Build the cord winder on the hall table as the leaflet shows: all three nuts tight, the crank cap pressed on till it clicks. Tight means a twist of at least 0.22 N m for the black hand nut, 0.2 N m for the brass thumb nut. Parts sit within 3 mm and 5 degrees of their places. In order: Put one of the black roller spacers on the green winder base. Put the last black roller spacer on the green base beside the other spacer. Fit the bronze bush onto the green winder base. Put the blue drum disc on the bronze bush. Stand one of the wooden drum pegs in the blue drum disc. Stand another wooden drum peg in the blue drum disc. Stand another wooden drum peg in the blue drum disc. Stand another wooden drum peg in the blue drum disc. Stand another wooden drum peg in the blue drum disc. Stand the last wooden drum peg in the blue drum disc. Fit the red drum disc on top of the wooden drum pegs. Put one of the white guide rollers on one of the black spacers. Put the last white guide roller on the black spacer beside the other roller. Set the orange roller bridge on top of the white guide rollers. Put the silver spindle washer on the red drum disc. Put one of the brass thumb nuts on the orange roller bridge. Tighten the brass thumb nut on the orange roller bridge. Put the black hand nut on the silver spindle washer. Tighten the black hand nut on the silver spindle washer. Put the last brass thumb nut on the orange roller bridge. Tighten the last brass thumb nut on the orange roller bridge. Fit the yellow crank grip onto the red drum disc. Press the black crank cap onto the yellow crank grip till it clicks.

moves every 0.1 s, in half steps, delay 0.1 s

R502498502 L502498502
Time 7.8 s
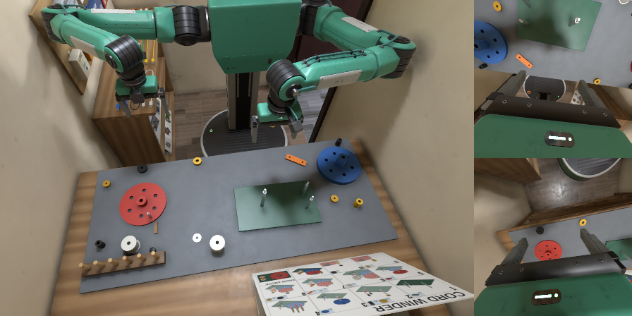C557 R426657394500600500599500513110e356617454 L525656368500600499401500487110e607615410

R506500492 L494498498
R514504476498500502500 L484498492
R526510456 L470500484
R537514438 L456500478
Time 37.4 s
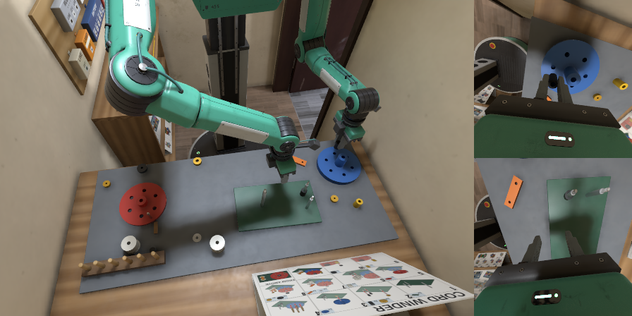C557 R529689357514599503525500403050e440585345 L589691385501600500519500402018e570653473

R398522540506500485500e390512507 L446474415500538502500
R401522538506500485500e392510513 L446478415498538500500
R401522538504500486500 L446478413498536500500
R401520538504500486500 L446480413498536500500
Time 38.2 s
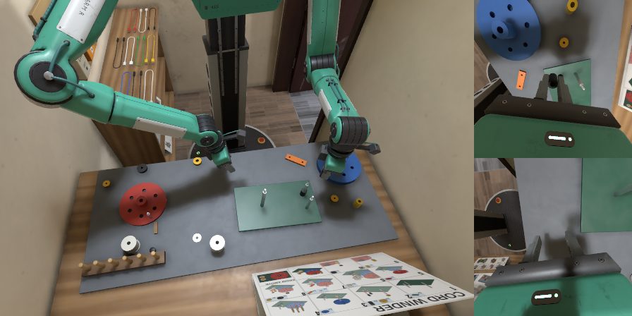C557 R487698372535593509525499403050e393590357 L566682347500600500465500406018e571647436

R403520538504500486500e404502561 L459492437498528502500
R415518534504500486500e418498556 L471500454500520502500
R428514529503500488500e436492546 L482504468500514500500
R445510521503502492500e460490529 L492504485498508500500
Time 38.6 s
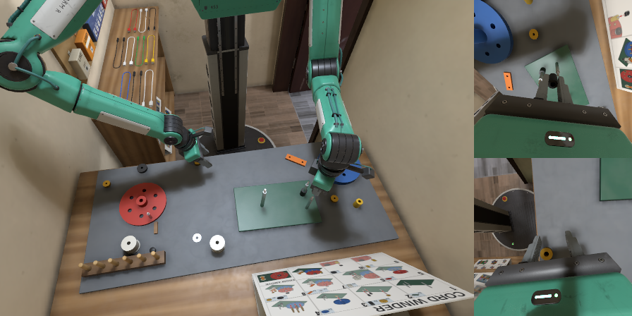C557 R468702380544589511525500403050e374590369 L559681334500600500449500414018e569643425

R464506516501500494500e480488512 L498500498
R480504512
R495500505500500500500
hold
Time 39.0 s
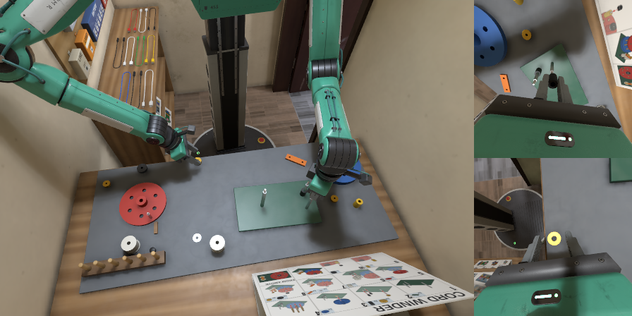C557 R461704382548587512525500403050e371589372 L558682333500600499446500416018e569643425

hold
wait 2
L502498502
R503500504 L504498502
hold
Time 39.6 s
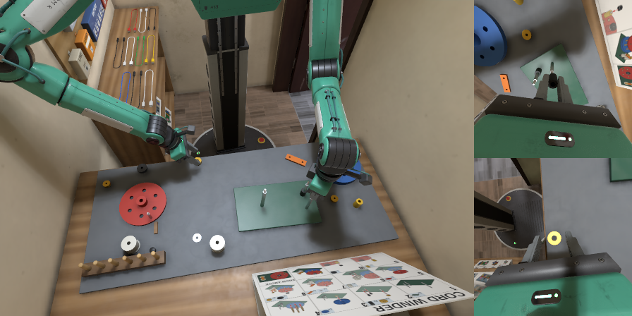C557 R461704382548587512525500403050e371589372 L558682333500600500446500416018e569643425

hold
hold
R502498502 L501500504
L501502504
L501506504500500502500
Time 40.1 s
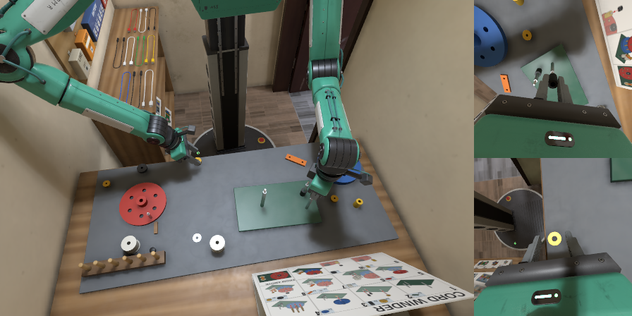C557 R461704382548587512525500403050e371589372 L558682333500600499447500416018e569643426

L501508504
L501510504
L500510502
L500510502
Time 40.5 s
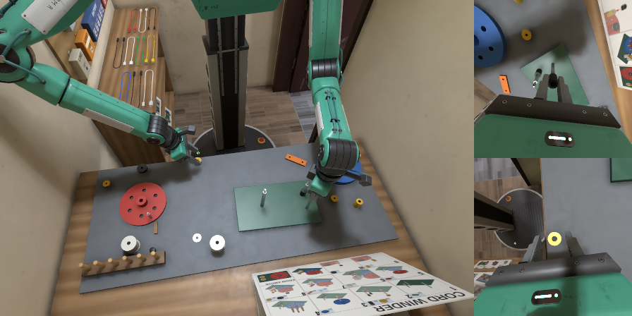C557 R461704382548587512525500403050e371589372 L558685334499600500447499415018e569643426

L500510502
L502510502
L502510502
L501510504
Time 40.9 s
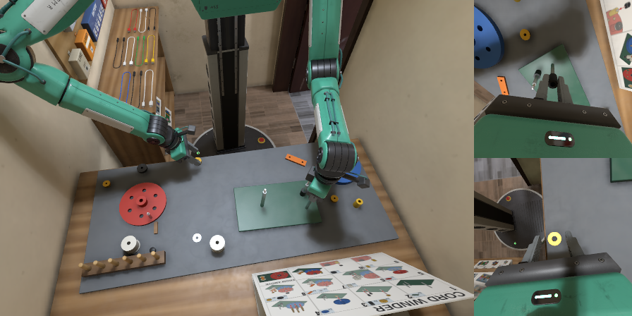C557 R461704382548587512525500403050e371589372 L558687333499600500447499416018e569643426

L501510504
L502510502
L502508502
hold
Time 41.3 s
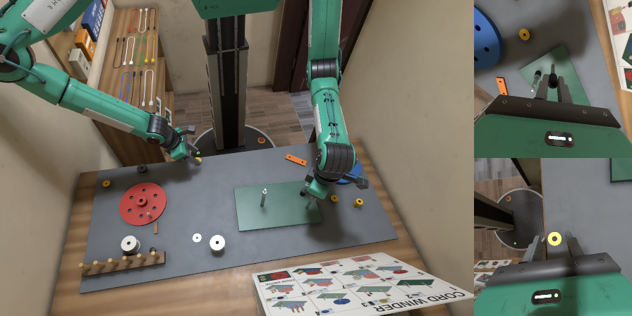C557 R461704382548587512525500403050e371589372 L558688334499600499446499416018e569643427

L502500500
hold
hold
hold
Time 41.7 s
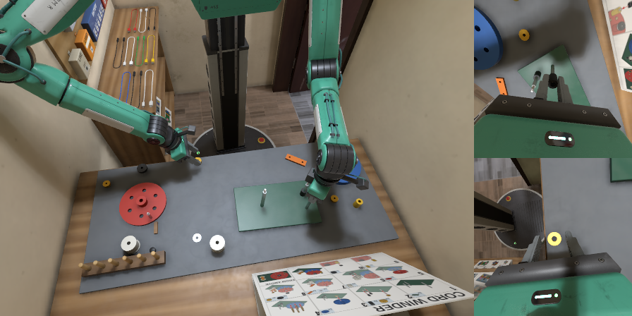C557 R461704382548587512525500403050e371589372 L558689333499600500447499416018e569644426

hold
hold
hold
L502502502
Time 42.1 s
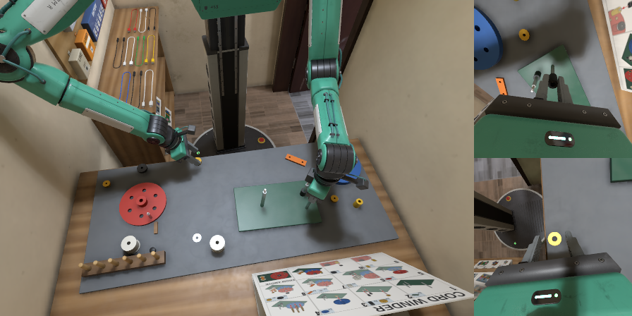C557 R461704382548587512525500403050e371589372 L558688333500600499447499416018e569644427

L502504502
hold
hold
R502500502 L500502504
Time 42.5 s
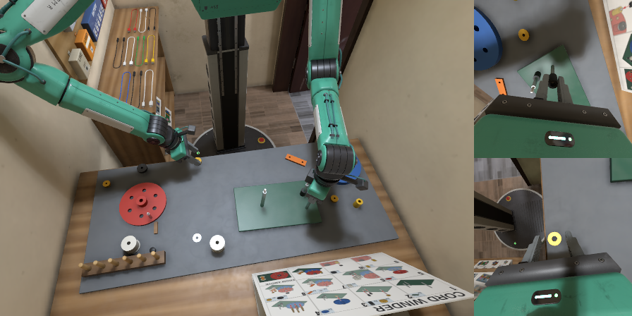C557 R461704382548587512525500403050e371589372 L558689333499600499447499416018e569644427

R502512502 L500518502
R502524500 L500538502
R502528500 L500554502
R502524500500500500468 L500562504
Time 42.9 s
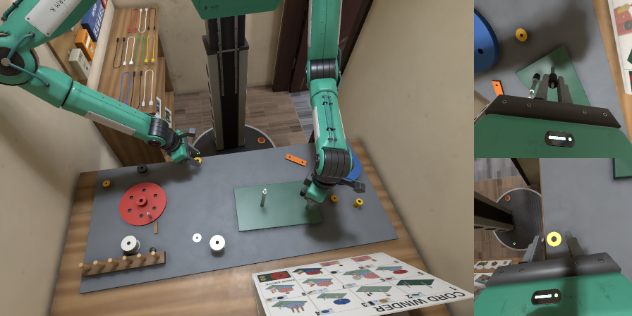C557 R461708382548587512525500403050e373592371 L558696333500600500446500416018e568644427

R500514502 L500556504
L500542502500500500511
R501500504 L500520502
hold
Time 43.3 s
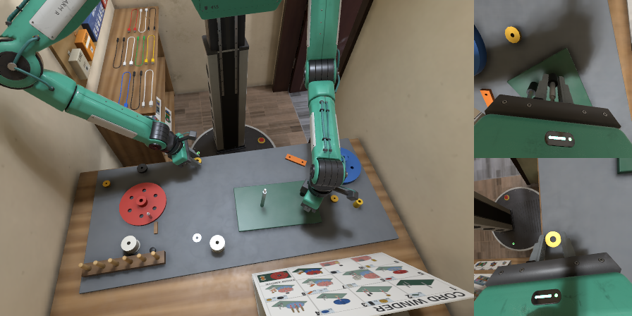C557 R461710382548587512524500403030e374593371 L558706333500600500446500416029e567644427

L502498502
hold
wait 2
R506482499 L502482502
R513464494 L502462502
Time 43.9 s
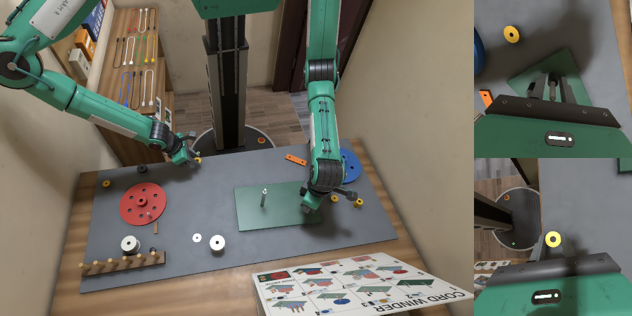C557 R461710382548587512525500403030e374592371 L558706334500600500446500416029e567644427

R531452480 L502440502
R549452466e531474462 L502424502
R568452452e549474450 L504420502
R579452445e550482454 L507428507
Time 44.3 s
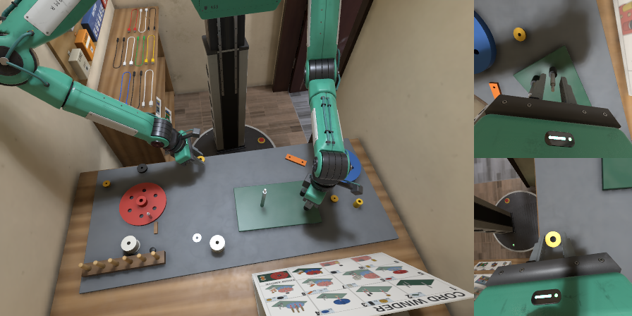C557 R468701376548587512525500403030e378587365 L558692334500600499446499416029e568644427

R584450442e549488460 L514448518500498500500
R580450441 L522472531500496500500
R582448440 L536492549500492500500
R582452442 L551506561500490500523
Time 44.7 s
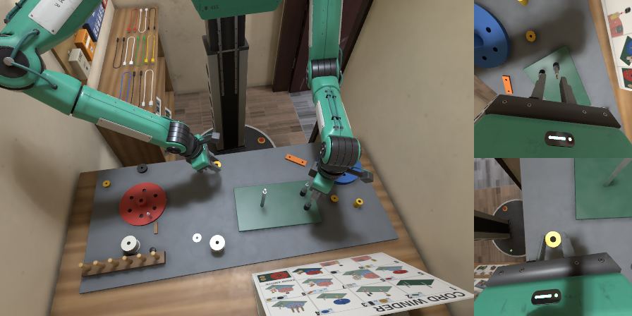C557 R485691363547587512525500403030e389584356 L561683338500600499448499414029e571646432

R584452442 L559516574500488500500
R582450442 L563518578500486500500e534516571
R580450441 L565520581502486500500
R578454443e564482472 L565518579502486500500
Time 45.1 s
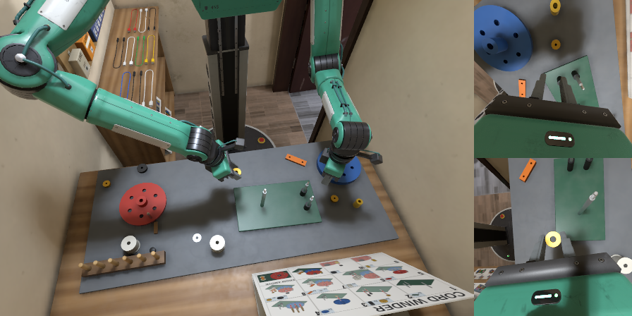C557 R503681351547587513525501403030e402580349 L574686353500600499457499410029e578649448

R573466447e565490476 L565520581500486500500
R564480454 L561518578500488500500
R551492464 L556516569500490500500
R535502474 L547512558500490500500
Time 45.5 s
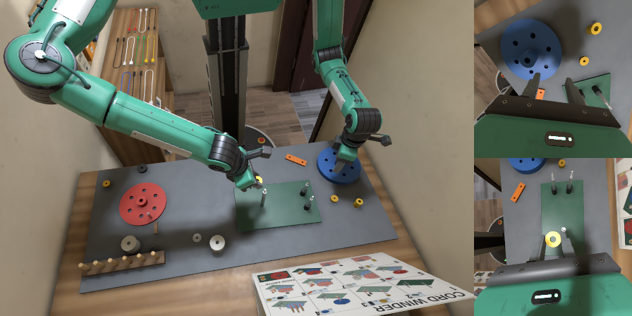C557 R517675340547587513525501403030e414579345 L587691369500600499465499406052e582651464

R516504488 L535510545500492498500
R504500497 L524506531500494498500
L512502518
hold
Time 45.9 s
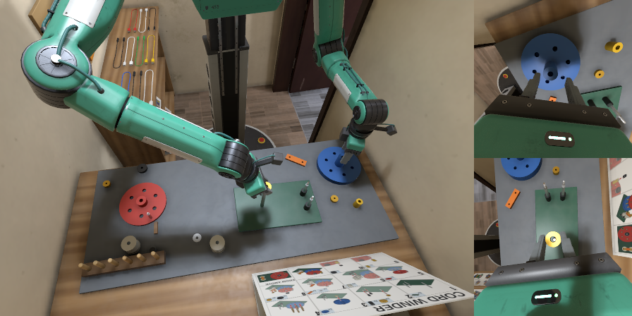C557 R521676337547587513525500403030e416580345 L594693377500600499470499405052e584650471

hold
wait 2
R498498502
R496498501 L498500502
hold
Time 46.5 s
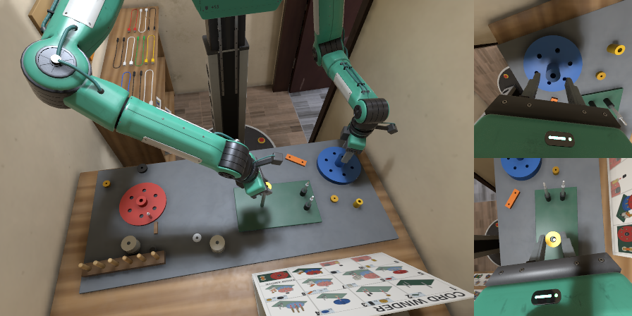C557 R521676337547587513525500403030e416580345 L595693378500600499470499405052e584650471

L498498502
L498498502
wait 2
R500500502
R500504502
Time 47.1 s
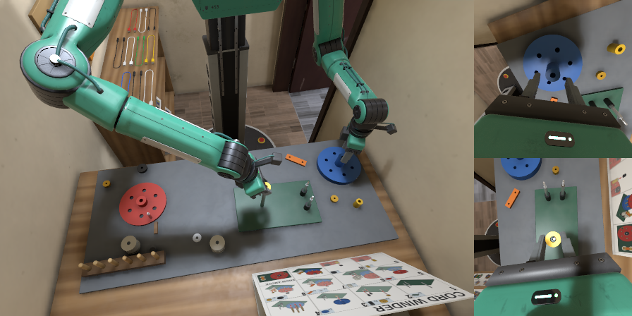C557 R520676337547587513525500403030e416580345 L594693378500600499470499405052e584651471

R500508502
R500510502
R500510502
R500510502
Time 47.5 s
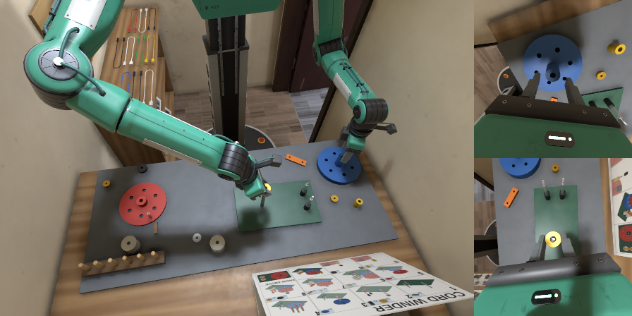C557 R521678337547587513525500403030e417582345 L594693378500600499470499405052e584651471

R498510502
R498508502
R500508502
R500510504
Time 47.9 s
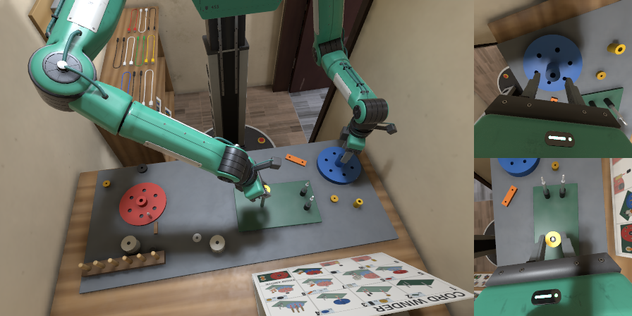C557 R521681337547587513525500403030e417583346 L594693378500600499470499405052e584651471

R500510504
R498508502
R500504502
hold
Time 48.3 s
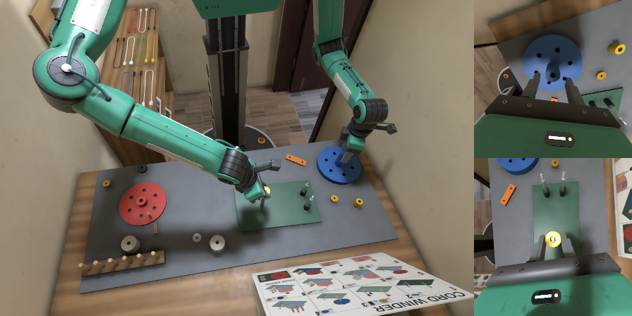C557 R521683337547587513525500403030e418585346 L594693378500600499470499405052e584651471

hold
R498510502 L500510502
R498526502 L500522502
R498542502 L500534502
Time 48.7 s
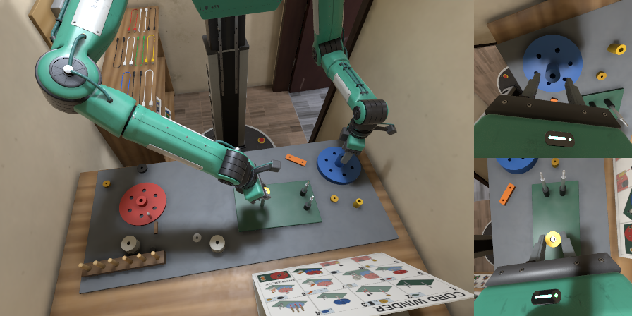C557 R521686337547587513525500403030e418587347 L594695378500600500470500405052e584651471

R500552502 L500536500
R500558502 L498532502
R500562502 L498524502500500500467
R498558502
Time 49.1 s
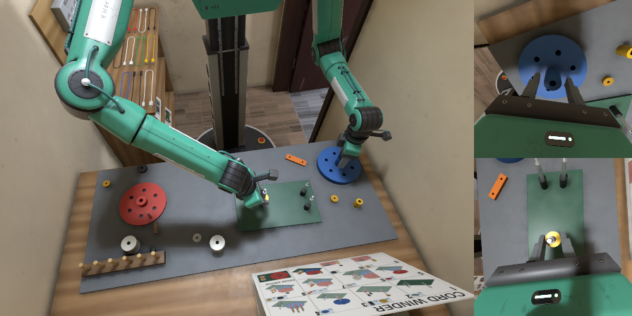C557 R521698337547587513525501403030e422596350 L594702378500600500470500405052e583651471

R498552504 L500502502
R498538502
R498526502498500500511
hold
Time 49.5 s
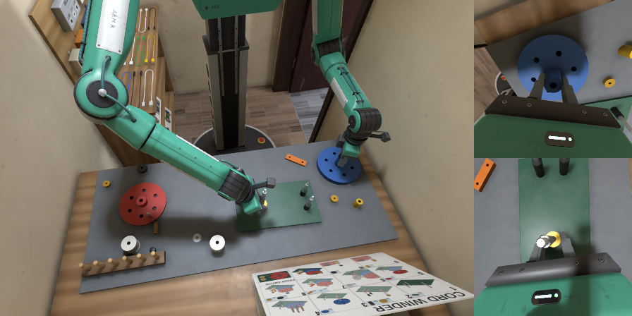C557 R521707337548587513525500403041e424602353 L594703378500600499470499405034e582651471

R500502502
hold
hold
hold
R500478502 L496480500500502500500
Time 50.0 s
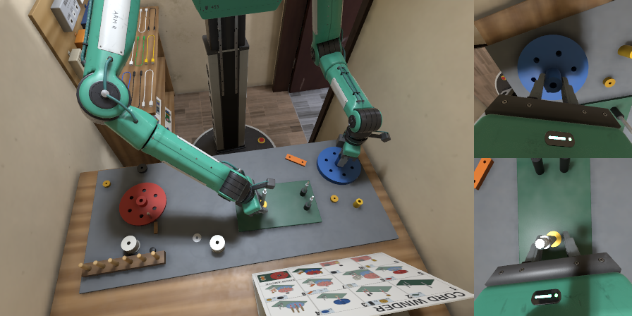C557 R521708337548587512525500403041e425603353 L594703378500600499470499405034e582651471

R500458502e494466483 L489460495502506500500
R498430500 L474444485500516500500
R498412502 L458436479500526500500
R498398502 L445432473500534500500
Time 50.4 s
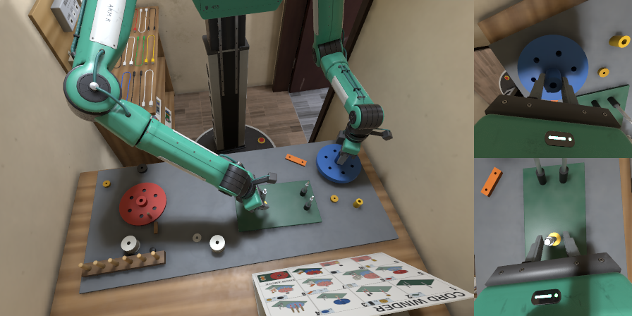C557 R521695337548587512525500403041e421592348 L589693375500600500460500408034e584651468

R498396504 L438432466500538500500
R494412501502500502500 L436436466498538500500e511494447
R486432496 L436436466498538500500
R469460486499500506500 L436442466500540502500
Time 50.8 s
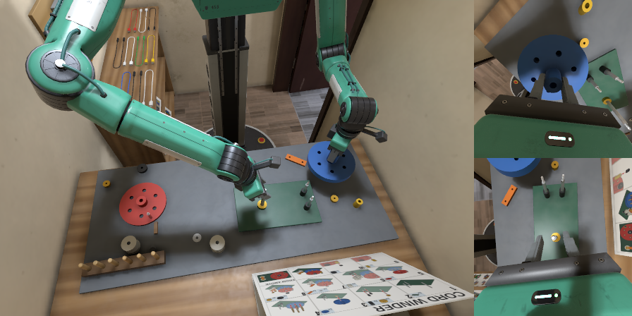C557 R519676336547588512525500403041e415580345 L576680367500600500436500423034e585649458

R449486476497500508489 L436450466500540502500
R428506465497500512500e469484504 L434462466500540500500
R411516455496500516500e471486504 L434472466500538500500
R403518450496500518500 L436480466500538500500
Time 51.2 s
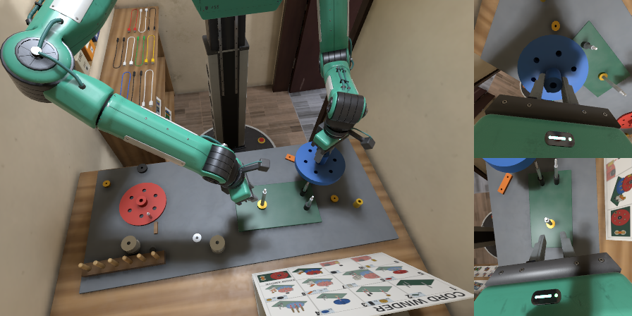C557 R505676329539591510525500403030e408576346 L562672360500600500416500445034e584647446

R399520449496500518500 L438482466500538500500
R399520449496500518500 L437480468500540500500
R399520449496500518500 L437478468498540502500
R397518449496500518500 L436480466498540502500
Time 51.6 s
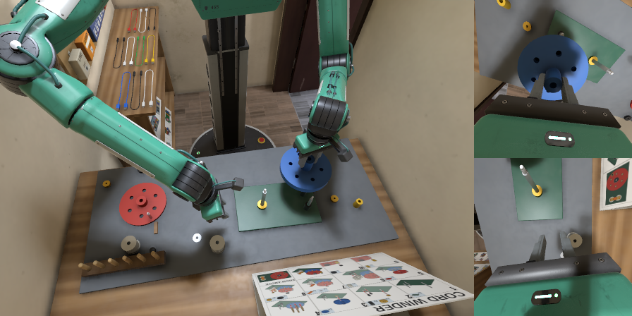C557 R484681317527596507525500403030e401575348 L549669352500600500404500472034e581645435

R399518451496500518500e485494504 L438482466500538500500
R399518449494500519500 L435484468500538500500
R402518448494500519500 L437490468500540502500
R397518449496500518500 L438494466500540502500
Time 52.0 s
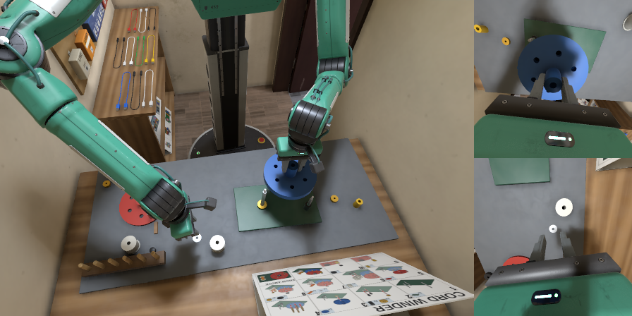C557 R462685306515599504525500403030e397573350 L535667344500600500400500501034e576640424

R403516452496500518500 L439494468500538500500
R413514457496500516500 L443496471498534500500
R426512463496500514500 L453500476498530502500
R443508471497500512500 L466504484500522502500
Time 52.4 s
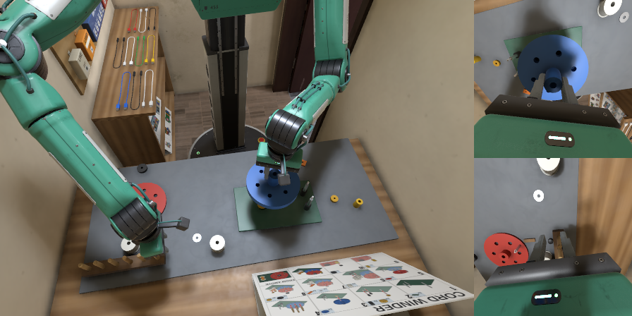C557 R443689296504600502525501403030e395575351 L523667337500600500404500527034e571636415

R462504481497500508500 L477504489500516500500
R481500492497500506500 L489502495
R494498499
hold
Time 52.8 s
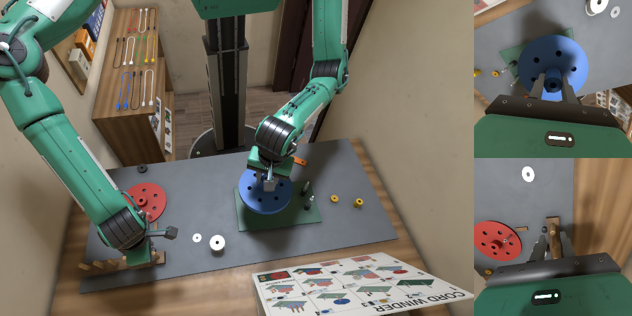C557 R438690293500600500525500403030e395576351 L519668335500600500406500533034e569635412

hold
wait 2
R503496504 L503494504
hold
hold
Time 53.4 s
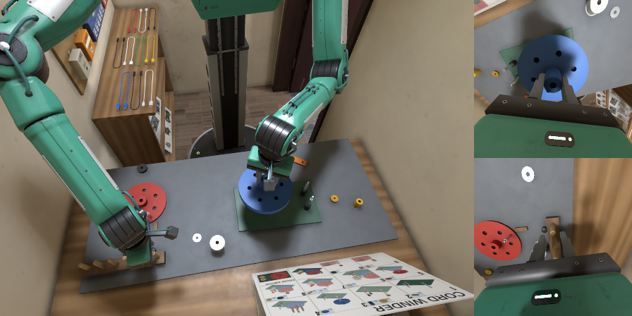C557 R438690293500600500525500403030e395576351 L520668336500600500406500533034e569635412

hold
L502498502
L501500504498500502500
L501504504
L503506504
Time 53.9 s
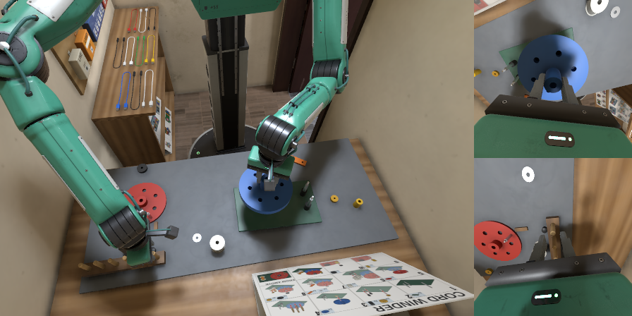C557 R438690293500600500525500403030e395576351 L520669336499600499406500533034e570635413

L503508504
L501508504
L500508502
L500506502
